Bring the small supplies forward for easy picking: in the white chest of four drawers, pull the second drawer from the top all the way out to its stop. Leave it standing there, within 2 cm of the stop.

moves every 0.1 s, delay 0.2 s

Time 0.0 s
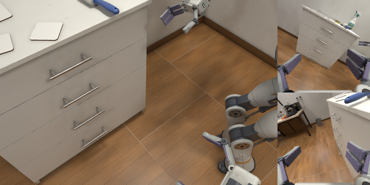C553 R529634429429543444452528583120e608591514 L530637304432529567554458573120e633599264

hold
R500503500 L500502500
R500509500e499508500 L500508500e498501500
R500516500500500499500e499516501 L500516500500500499500e496505500
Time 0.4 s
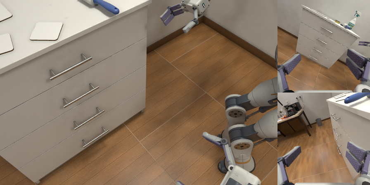C553 R529634429429543444452528583120e608591514 L530637304432529567554458573120e633599264

R501523500e499524501 L500524500e495511500
R500527500e498527501 L500527500e495514500
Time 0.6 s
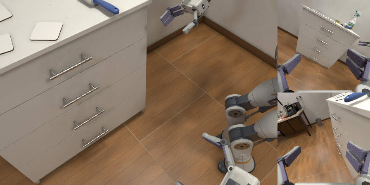C553 R529636429429544444452528583120e608592514 L530639304432529567554458573120e632599264

R500526500e498525501 L500526500e496515500
R499521500e499522501 L500521500e497514501
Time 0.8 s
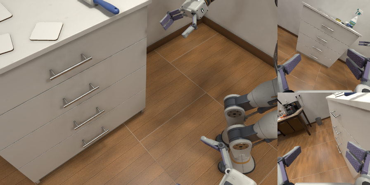C553 R530640429430544444452529583120e607597515 L530644304432530567554458573120e631601264

R500520500e499522501 L500520500e498516501
R500522500e499524501 L501522500e498517501
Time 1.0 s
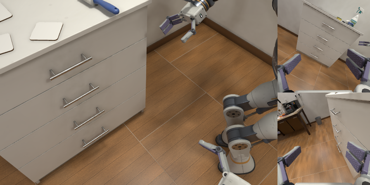C553 R529645429430544444452529583120e607602515 L530649304432530567554458573120e630603264

R500522500e499523501 L500522500e498517501
R500522500e499524501 L500522500e498517501
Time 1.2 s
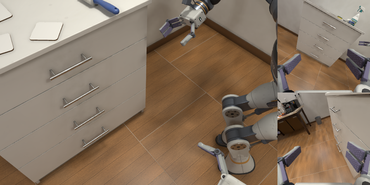C553 R530649429430544444452529583120e607605515 L530653304432530567554458573120e630606264

R500524500e499525501 L500524500e497519501
R499525500e498526501 L500524500e497519501
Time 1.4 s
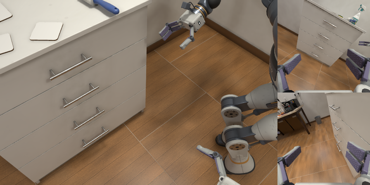C553 R529653429430544444452529583120e606610515 L530657304432530567554458573120e630609265

R499527500500500499500e497525501 L499524500e497519501
R499531500499500498500e496526501 L499524500e497519501
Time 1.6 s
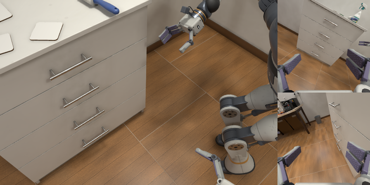C553 R529658429430544444452529583120e606615516 L530662304432530567554458573120e629613265

R499532500499500497500e496526501 L500523500e497519501
R499529500e496523501 L500520500e498516501
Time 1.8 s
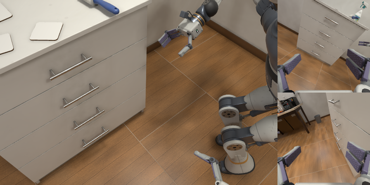C553 R529663429430545444452529583120e606619516 L530667304432530567554458573120e628616265

R499525500500500498500e496520501 L500518500e498514502
R500520500500500498500e498520501 L500513500500500501500e499512503
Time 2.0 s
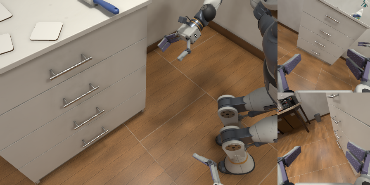C553 R529670429431546444453531583120e605624516 L530671304432530567554458573120e628620265

R500512500 L500507500
hold
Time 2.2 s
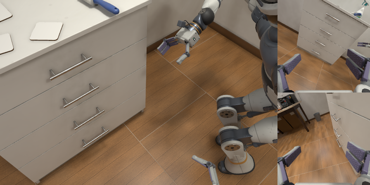C553 R529674429431546444453531583120e604628516 L530674304432530567554458573120e627623265

hold
L500501500
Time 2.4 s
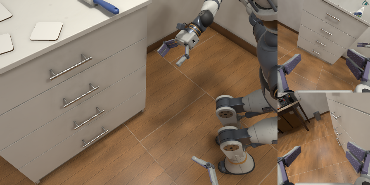C553 R529676429432547444454532583120e604632516 L530675304432529567554458573120e628625266

hold
hold
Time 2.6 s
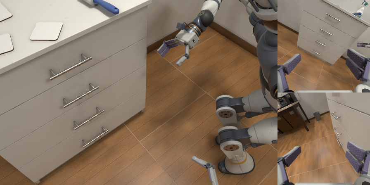C553 R529676429432547444454532583120e604632516 L530675304432529567554458573120e628625266

R501500503 L493500509502497497460
R502500508 L484499519504495494460
R505501514 L473499532506491490460
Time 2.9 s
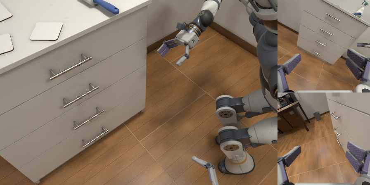C553 R529676429432547444454532583120e604632516 L530675304432529567554458573120e627625266

R507501519 L465498541507488488460
R510501523 L461498547508487486460
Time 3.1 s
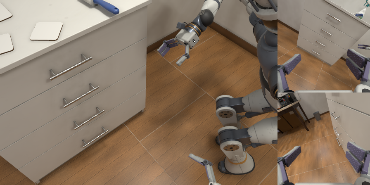C553 R529676430432547444454532583120e605632516 L527675307431530566551455573119e626625265

R512500526 L459498549508487486460
R512500527 L458499548508487487465
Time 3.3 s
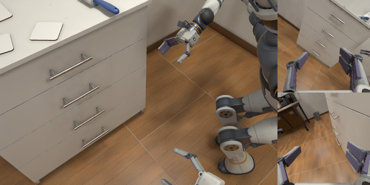C553 R531676433432547444454532583120e610632517 L521675315429532562542448575079e620625264

R512500527 L457499549509486488500
R511501525 L458500548509486488500
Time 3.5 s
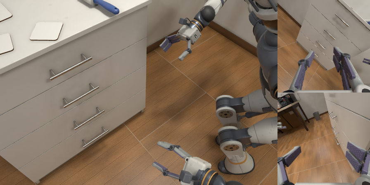C553 R533676438432547444454532583120e618634518 L513674324427536558531441575045e610626263

R510500523 L458501548508487487500
R507500517 L457501547507489488500e437557526
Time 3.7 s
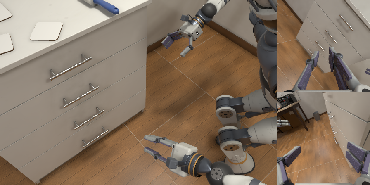C553 R535676443432547444454532583120e626637518 L505674333425539554519435573029e598629263

R505500511 L457501548507489489500
R503501506 L457502547507489490500
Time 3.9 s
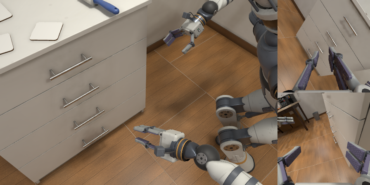C553 R537676448432547444454532583120e633639517 L497675342424543550507430571029e588640266

L457504547506489490500
L456506547506490490500
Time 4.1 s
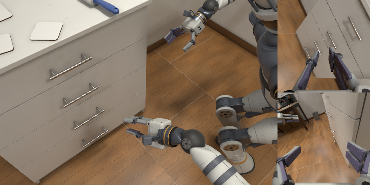C553 R538676450432547444454532583120e636641516 L491675349425546548499427568029e575650272

L456507547506490490500
L455509546506491491500
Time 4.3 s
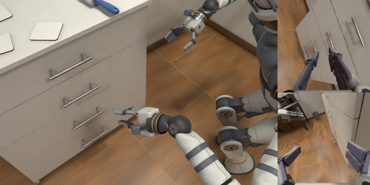C553 R539676451432547444454532583120e637641516 L481676360425550544487424564029e564656281

L456511543505491492500
L460513538505492493500
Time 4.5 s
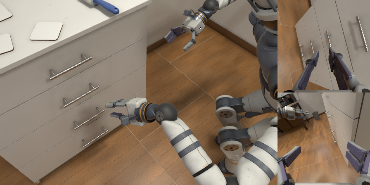C553 R539676451432547444454532583120e637641516 L473677369426553541478423560029e555659292

L465512532504493495500
L473511523503495496500
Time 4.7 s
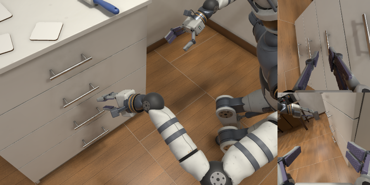C553 R539676451432547444454532583120e637641516 L464679377427556539470423556029e548660303

L480509516502496498500
L489505508
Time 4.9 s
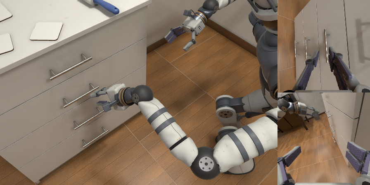C553 R539676451432547444454532583120e636641516 L457682384428559538464423552029e543660313

hold
hold
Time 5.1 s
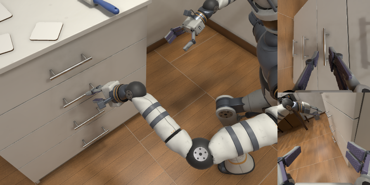C553 R539676451432547444454532583120e637641516 L453683387429560537461423550029e541660318

L500500500500500500500
hold
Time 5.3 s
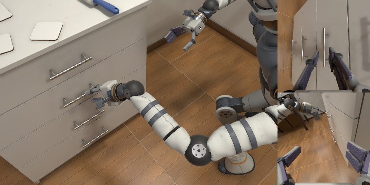C553 R539676451432547444454532583120e637641516 L452684388428559536461423550029e541660320

hold
hold
L492507504
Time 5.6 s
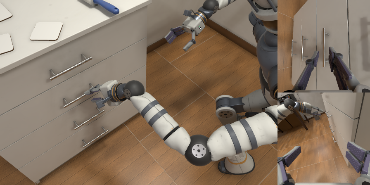C553 R539676451432547444454532583120e637641516 L452684388428560536461423550029e541660320

L484513508
L476520512
L474521513
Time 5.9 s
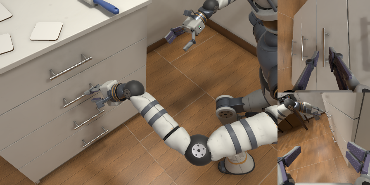C553 R539676451432547444454532583120e637641516 L452684388428559536461422550029e541660321

L475520513
L479517511
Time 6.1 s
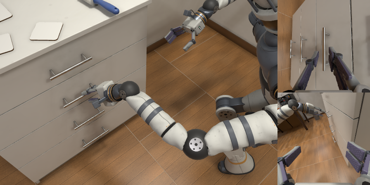C553 R539676451432547444454532583120e637641516 L447688391429560536461423550029e540659326

L485512507
L490508504
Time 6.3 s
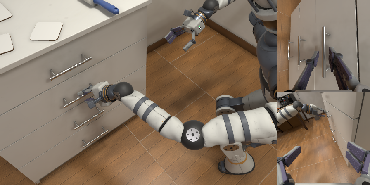C553 R539676451432547444454532583120e636641516 L442692393429560537461423550029e539658333

L495504502
hold
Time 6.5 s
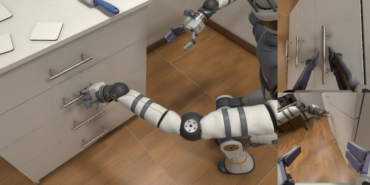C553 R539676451432547444454532583120e636641516 L439695395429560537461423550029e538657339

hold
hold
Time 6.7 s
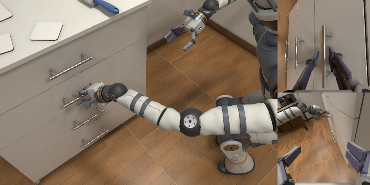C553 R539676451432547444454532583120e637641516 L438696395429560537461423550029e538656341

L499500500500500500471
hold
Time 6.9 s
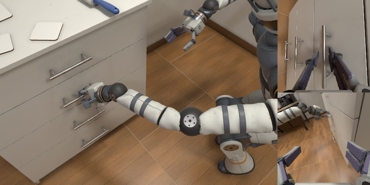C553 R539676451432547444454532583120e637641516 L438696396428559536461423550029e538656342

L500500500
hold
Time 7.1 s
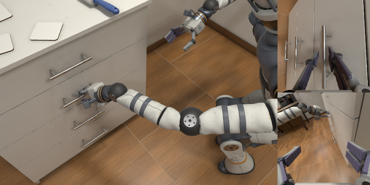C553 R539676451432547444454532583120e637641516 L438696396428559536461423550029e538656342

hold
hold
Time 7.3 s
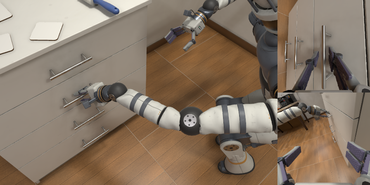C553 R539676451432547444454532583120e637641516 L438696396428559536461422550028e538656342

hold
hold
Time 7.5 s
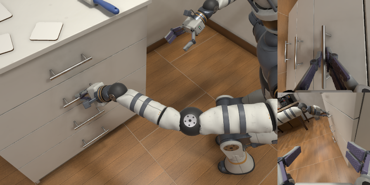C553 R539676451432547444454532583120e637641516 L438696396428559537461422550011e538656342

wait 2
L502500498
L504500494
L509500488
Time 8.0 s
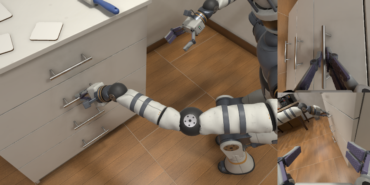C553 R539676451432547444454532583120e637641516 L438696396428559537461422550011e538656342

L514500481
L520500474
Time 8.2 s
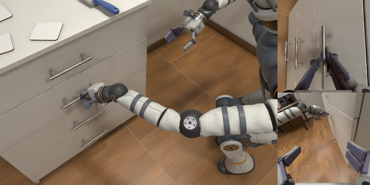C553 R539676451432547444454532583120e637641516 L439696395428559537461422550011e538657340

L524500470
L526500467
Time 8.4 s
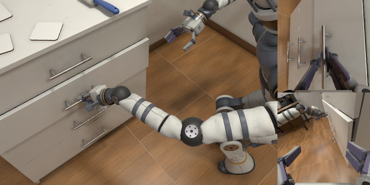C553 R539676451432547444454532583120e637641516 L442696391428559536462422550011e539659334

L528500465
L530500462
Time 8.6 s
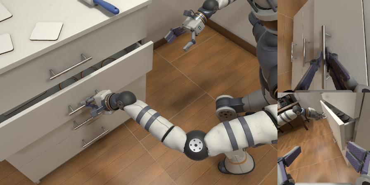C553 R539676451432547444454532583120e637641516 L446696385428559536462422550011e541662325

L530500461
L530500462
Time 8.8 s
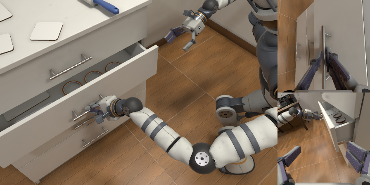C553 R539676451432547444454532583120e637641516 L452696378428559536462422550011e544664315

L530500462
L530500462
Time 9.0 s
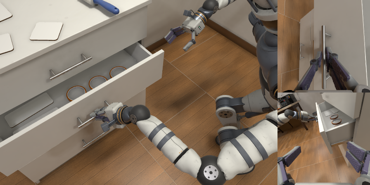C553 R539676451432547444454532583120e637641516 L456696372428559536462422550011e548665306

L530500461500500499500
L531500461
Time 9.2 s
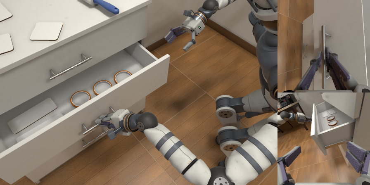C553 R539676451432547444454532583120e637641516 L462696365428559536462422550011e553664298

L531500461
L530500462
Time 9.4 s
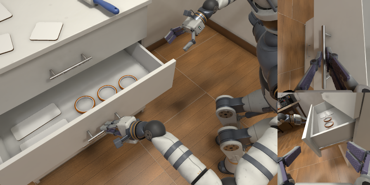C553 R539676451432547444454532583120e637641516 L469696356428559536462422550011e559663290

L527500465
L524500470
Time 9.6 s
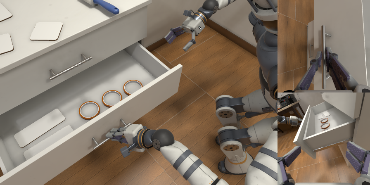C553 R539676451432547444454532583120e637641516 L475696348428559536462422550011e565660283

L519500475
L515500481
